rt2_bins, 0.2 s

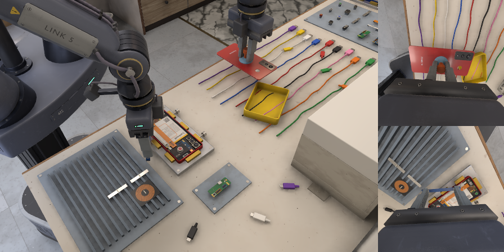R 463 -103 848, 0 0 -100, -45 89 0, 66. L 592 235 879, 0 0 -100, 89 -46 0, 18. Camera 738 -456 1372, -29 60 -75, 92 39 -5

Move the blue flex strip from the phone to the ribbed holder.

0 120 98 128 128 128 53 115 128 128 128 128 128 128 254
